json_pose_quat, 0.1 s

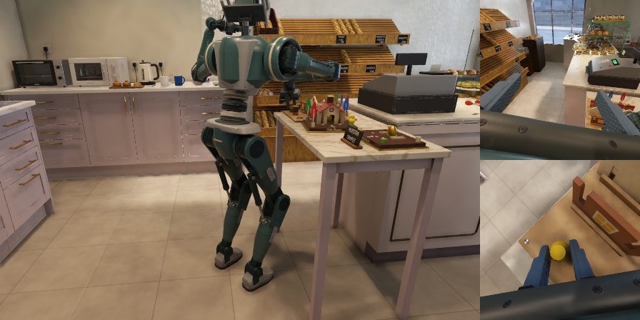R 488 72 902, 45 18 -87, 37 -93 0, 29. L 363 352 1353, 91 -39 -12, -41 -88 -24, 110. Base. Camera -1009 -1085 1226, 64 69 -34, 73 -68 -1
{"right": {"position": [0.488, 0.072, 0.902], "rotation": [0.047, -0.950, -0.182, -0.248], "gripper": 0.029}, "left": {"position": [0.363, 0.352, 1.353], "rotation": [0.052, 0.709, -0.238, 0.661], "gripper": 0.110}, "base": [0.000, 0.000, 0.000]}

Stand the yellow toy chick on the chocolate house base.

{"right": {"position": [0.487, 0.071, 0.907], "gripper": 0.027}}
